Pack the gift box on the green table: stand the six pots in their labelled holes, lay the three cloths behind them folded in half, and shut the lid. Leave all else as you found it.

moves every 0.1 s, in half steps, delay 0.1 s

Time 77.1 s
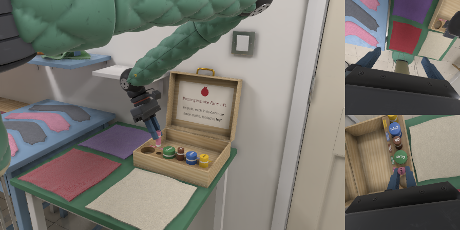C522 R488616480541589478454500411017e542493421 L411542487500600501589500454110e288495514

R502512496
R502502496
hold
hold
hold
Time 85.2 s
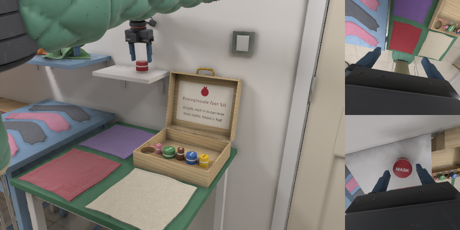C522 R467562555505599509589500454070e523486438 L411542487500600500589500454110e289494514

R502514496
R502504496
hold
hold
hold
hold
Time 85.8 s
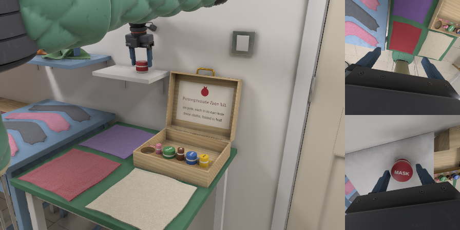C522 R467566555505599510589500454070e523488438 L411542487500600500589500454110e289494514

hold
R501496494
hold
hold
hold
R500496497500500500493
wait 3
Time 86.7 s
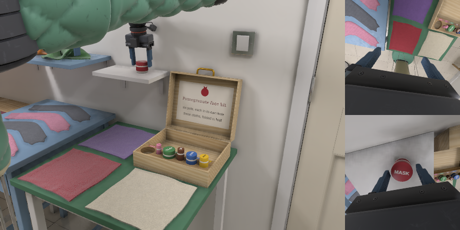C522 R467566555505599509589500454070e523488438 L411542487500600500589500454110e289494514

R502496496500500500493
hold
R502496496500500500493
R500498497
R500498497500500500493
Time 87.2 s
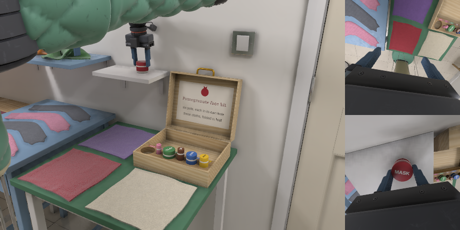C522 R468566555505599509589500454051e523488438 L411542487500600500589500454110e289494514

hold
R500498497500500500493
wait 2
R499478493
R499460488500502500500
R494458472501514502500
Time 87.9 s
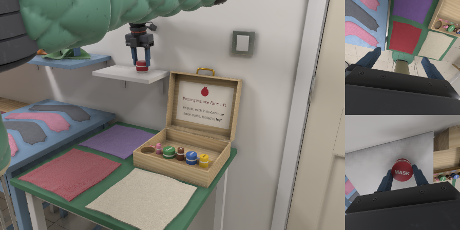C522 R467565555505599509589499454051e523488438 L411542487500600500589500454110e289494514

R489468453501526502500
R489476443500530500500e508484491
R487478441500532500500e507484492
R490480445500532500500e507486492
R490486445498532501500
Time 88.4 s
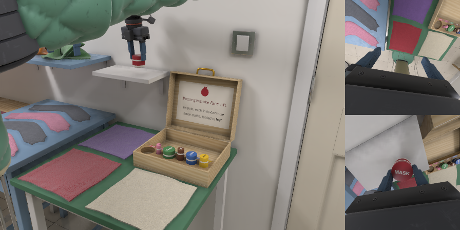C522 R465557544507599509577500436051e528480433 L411542487500600501589500454110e289494514

R494490454498532501500
R499498460500534500500
R501502462500534500500
R499502463500532500500
R500502464500532500500
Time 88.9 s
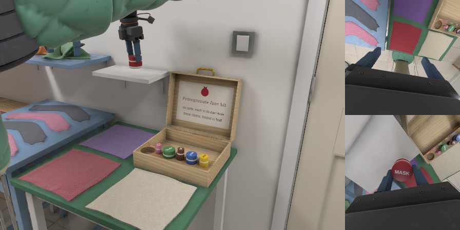C522 R463556532509599506554500416051e532476428 L411542487500600500589500454110e289494514

R502502463500532500500
R502500463500532500500
R499500463500530500500e502502499
R500502464498530501500e502502499
R502502463500532503500e505502496
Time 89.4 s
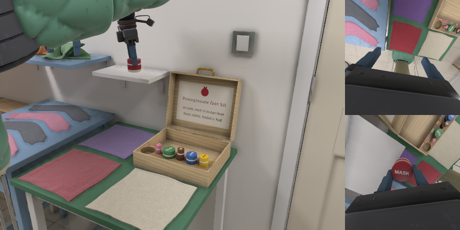C522 R463557523511599503526500404051e535475425 L411542487500600500589500454110e289494514

R502502463501532502500
R500506464500532500500
R500514464500532500500
R501522466500532500500
R503524468500532500500
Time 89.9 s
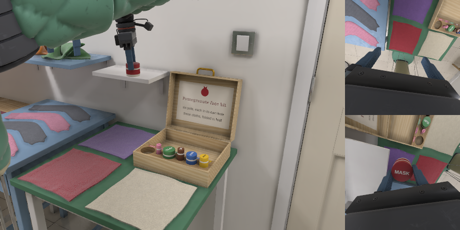C522 R463560514510599500496500400051e538473421 L411542487500600500589500454110e289494514

R503524468500532500500
R503526468500532500500
R503526468500532500500
R503526468500530500500
R505532468500528500500e504516499
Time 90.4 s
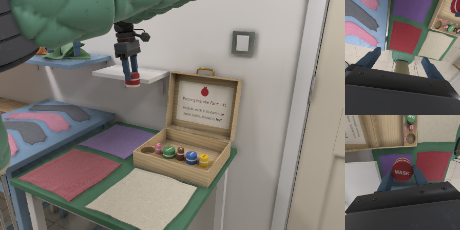C522 R463567507510599497469500405051e541476419 L411542487500600500589500454110e289494514

R514550466500516500500
R525566463
R532578460
R532578460
R532580460
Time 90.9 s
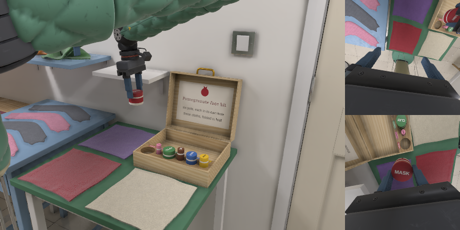C522 R468584497510599495454500411051e545483415 L411542487500600500589500454110e289495514

R529578459e515548491
R531576461e514544489
R527576464e511548491
R519586472e506560498
R513584485e497556510
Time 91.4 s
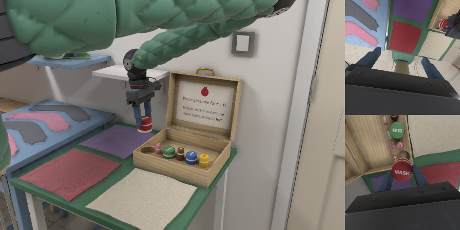C522 R476606487510599495455500411051e551494411 L411542487500600500589500454110e288495514

R507562492e493544513 Le505512504
R504532495e491524512
R501516494
hold
hold
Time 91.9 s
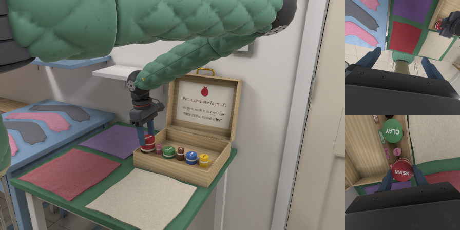C522 R478621485510599495454500411051e551502411 L411542487500600500589500454110e288495514

hold
R502502499
R501506502
R500510500
R502514499
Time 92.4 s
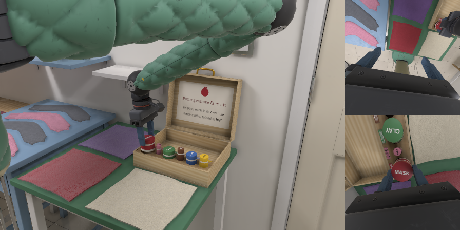C522 R478621485510599495454500411051e551503412 L411542487500600500589500454110e288495514

R500516497
R500516497
R500516497
R500516497
R500510497
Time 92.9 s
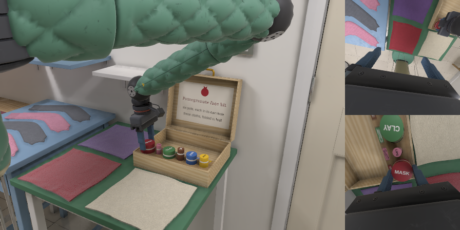C522 R478627486510599495454500411051e550506413 L411542487500600500589500454110e288495514

R500504497
hold
hold
R500498497500500500515
hold
hold
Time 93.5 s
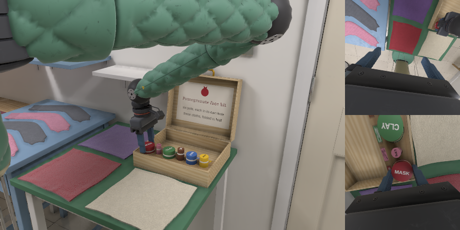C522 R478629486510599495455500411051e550507413 L411542487500600500589500454110e288495514

hold
hold
hold
R500480497 L503512490500494500497
R500462497 L506528485500486500490
R502440499 L508546478500478500500
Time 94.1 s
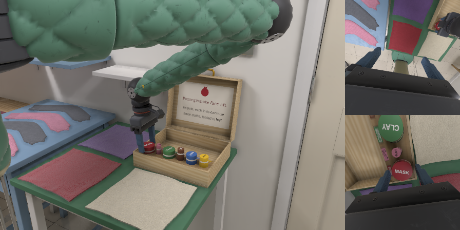C522 R478626486510599495454500411066e550507413 L411544486500600500590500457110e289496515

R502430496501500502497e505466491 L510560474498470501492e520528510
R508446484 L516560472497468500500
R514472469501502504500 L522554470499468498494
R519492460502502506496 L525550470498468497500
R521496458503500508495 L526548472496468498493
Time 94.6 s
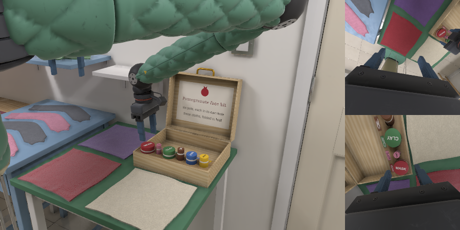C522 R479615483508600496454500411063e554499407 L414559481500600499598499481088e294503517

R521498458503500508500 L526548472496470498500
R521498456502500506497 L528548474496468498494
R521498456504500505500 L528546474496468498500e536532507
R521498456504500505500 L526548472496468498494e538532506
R520500457502500506500 L525546473497470500500
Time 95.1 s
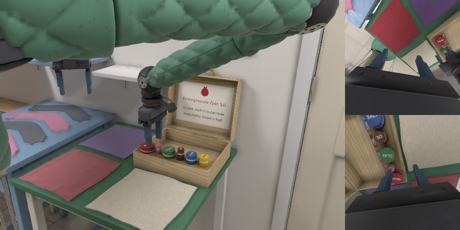C522 R485614472502600499454500411055e562500393 L422572474503600495599498511075e302511519

R520500457503500508495 L526548472496468498494
R520498457503500508500e518504455 L526548475496468498500
R521498458502500506497 L525548473496470498493
R518498458502500506500 L525548473496468498500
R520500457502500506497 L525548473496468498494
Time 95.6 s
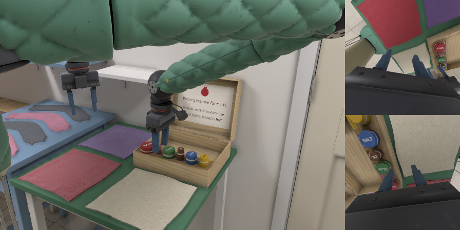C522 R491615461496600502454500411047e569500378 L429586467505600493592498540056e311521520

R518498458504500505500 L524546476498468497500
R518498458504502505497 L524548476498468497494
R520498457503500508500 L525550473496468498500e532542495
R520498457503500508500 L525550473496470498495
R517504456502500506500 L528552474497470500500
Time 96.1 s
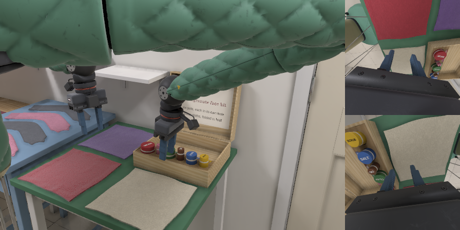C522 R497615448489599505454500411041e574502361 L437601460509599491574499568039e318533519

R516514455501500504500 L529556475497472500500
R513534452501500502500 L533564474499478498500
R509550447e506550452 L537574476500482497500
R509558443e504550456 L540578474502484499500
R509558443e501534469 L539576475500486500500
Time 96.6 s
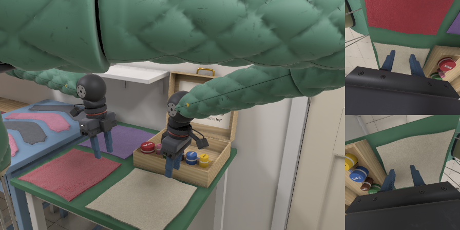C522 R501624435487599506454500411041e576509345 L447619453511599492557500582039e329548515

R509558443e500526474 L539576475500486500500
R507554447e500534467 L537572476500486497500
R504542459e498538471 L528554481500488497500
R503522478e496530482 L514528489
R500506490 L504512495500498500500
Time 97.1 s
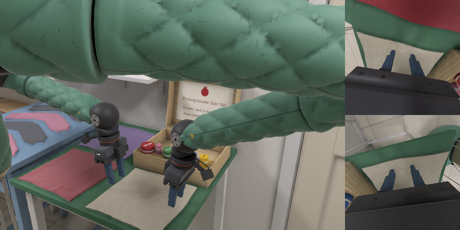C522 R504638422487599506454500411041e577517334 L457638447512599493547500588039e340562510

hold
hold
R497498500
hold
hold
hold
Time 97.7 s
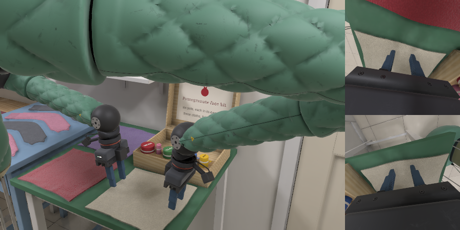C522 R504639421487599507454500411041e576519332 L457639447512599493546500589039e341563509

R494498499
hold
R496496501
hold
hold
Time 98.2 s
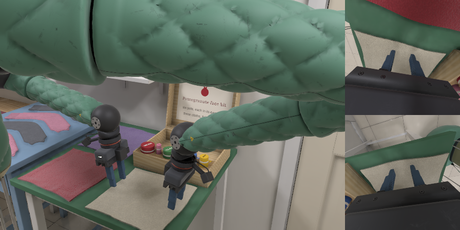C522 R504639422487599507454500411041e576519333 L457639447512599493546500589039e341563509

R499502498 L497502500
R499506498 L498506501
R497510500 L498512501
R498514501 L496516501502498499500
R500516500 L496518501
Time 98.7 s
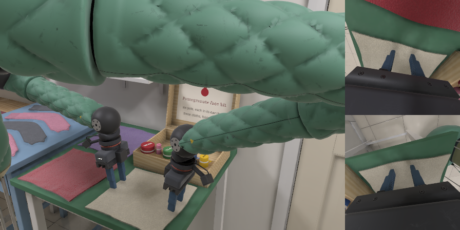C522 R504641422487599506454500411041e576520333 L457641447512599493546500589039e341564509

R499516498 L496516501
R497510500 L496510501
R497506500499500498497 L497506500
R497502500499500498496
R497502500500500500508
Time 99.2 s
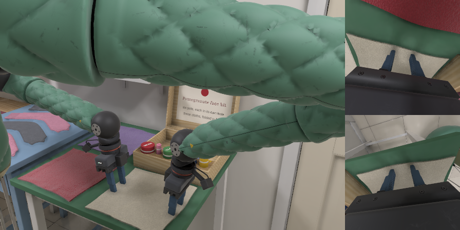C522 R504644422488599506454500411041e576522335 L457644447513599494546500589039e340566508

hold
hold
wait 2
R497502500500500500496 L496504501500500500495
hold
hold
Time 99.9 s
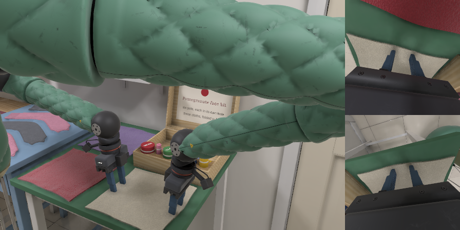C522 R504644422488599506454500411036e576522335 L457644448513599494546500589039e340566508

hold
R496504498500500500493 L497504500501500502493
hold
hold
hold
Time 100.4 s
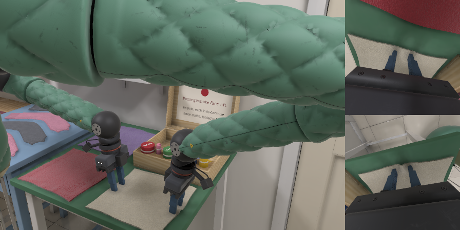C522 R504644422488599506454500411030e576522335 L457644448512599494546500589030e340566508

R498504497500500500494 L497504500502500499494
hold
hold
L497504500500500500500
R497504500500500500494 L497504500500500500494
hold
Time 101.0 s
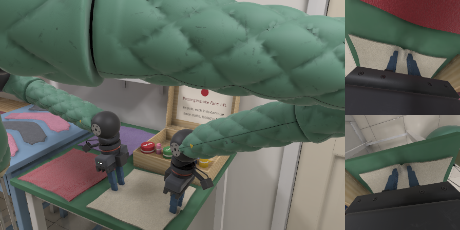C522 R504644422488599507454500411025e576522335 L457644448512599494546500589025e340566508

hold
hold
R498504497500500500493 L498504501500500500494
hold
hold
L497504500
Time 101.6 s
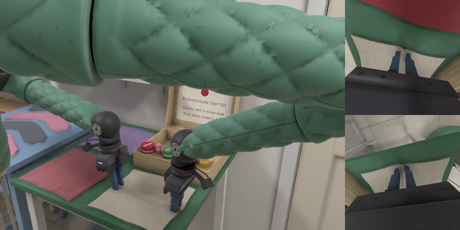C522 R504644422488599507454500411015e576522335 L457644448512599494546500589016e340566508

R499504498500500500492 L497504500502500499492
R499504498500500500492 L497504500500500500492
L497504500500500500500
hold
hold
hold
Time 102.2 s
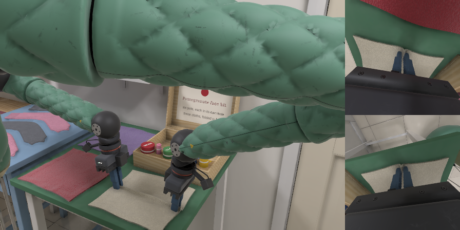C522 R504644422487599507454500411007e576522334 L457644448512599494546500589007e340566508

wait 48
R499490498 L497492500
R499476498 L497476500
R497458500e503478498 L497458500
R496442498 L496442498
R496436498 L496438498
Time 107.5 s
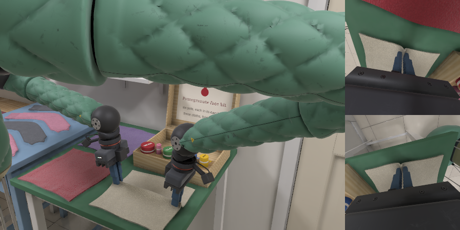C522 R504638422487599507454500411006e576520333 L457638448512599494546500589006e340564509

R498436497 L496436498e508468514
R499438498 L499438498e508468514
R500438500 L500438500e510468513
R497440500 L497440500
R498438501 L497438500
